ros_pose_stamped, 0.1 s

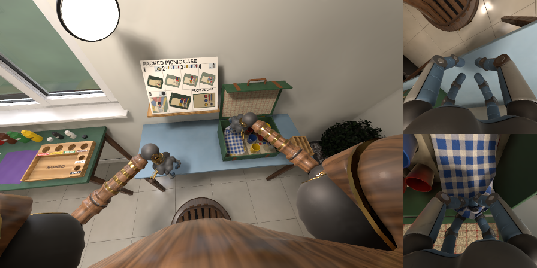R 683 -339 164, 50 1 -87, 62 70 36, 5, tips 0 -14 173, 10 -4 172, -1 11 173, -9 1 172. L 402 145 148, -1 -18 -98, -25 95 -17, 40, tips 0 30 179, 29 0 179, 0 -29 179, -29 0 179. Base. Camera 104 -10 1006, 53 -7 -84, -13 -99 0
right_pose: {position: {x: 0.6826, y: -0.3388, z: 0.1640}, orientation: {x: 0.375, y: 0.891, z: 0.105, w: 0.234}}
right_gripper: {position: 0.0051}
right_thumb: {thumb_x: 0.0000, thumb_y: -0.0138, thumb_z: 0.1734}
right_index: {index_x: 0.0098, index_y: -0.0041, index_z: 0.1718}
right_middle: {middle_x: -0.0006, middle_y: 0.0110, middle_z: 0.1725}
right_ring: {ring_x: -0.0093, ring_y: 0.0009, ring_z: 0.1718}
left_pose: {position: {x: 0.4020, y: 0.1452, z: 0.1476}, orientation: {x: 0.123, y: -0.988, z: 0.087, w: 0.014}}
left_gripper: {position: 0.0398}
left_thumb: {thumb_x: 0.0000, thumb_y: 0.0299, thumb_z: 0.1792}
left_index: {index_x: 0.0295, index_y: -0.0001, index_z: 0.1788}
left_middle: {middle_x: 0.0000, middle_y: -0.0295, middle_z: 0.1789}
left_ring: {ring_x: -0.0295, ring_y: 0.0002, ring_z: 0.1789}
base: {forward: 0.0000, left: 0.0000, turn_left: 0.000}

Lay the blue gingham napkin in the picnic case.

right_pose: {position: {x: 0.6747, y: -0.3391, z: 0.1578}, orientation: {x: 0.376, y: 0.894, z: 0.111, w: 0.216}}
right_gripper: {position: 0.0000}
right_thumb: {thumb_x: 0.0000, thumb_y: 0.0046, thumb_z: 0.1602}
right_index: {index_x: -0.0181, index_y: -0.0001, index_z: 0.1497}
right_middle: {middle_x: -0.0005, middle_y: -0.0181, middle_z: 0.1503}
right_ring: {ring_x: 0.0177, ring_y: -0.0004, ring_z: 0.1510}
left_pose: {position: {x: 0.4020, y: 0.1452, z: 0.1475}, orientation: {x: 0.123, y: -0.988, z: 0.088, w: 0.014}}
left_gripper: {position: 0.0399}
left_thumb: {thumb_x: 0.0000, thumb_y: 0.0300, thumb_z: 0.1792}
left_index: {index_x: 0.0296, index_y: -0.0001, index_z: 0.1788}
left_middle: {middle_x: 0.0000, middle_y: -0.0296, middle_z: 0.1789}
left_ring: {ring_x: -0.0293, ring_y: 0.0002, ring_z: 0.1788}
base: {forward: -0.0001, left: 0.0001, turn_left: 0.000}
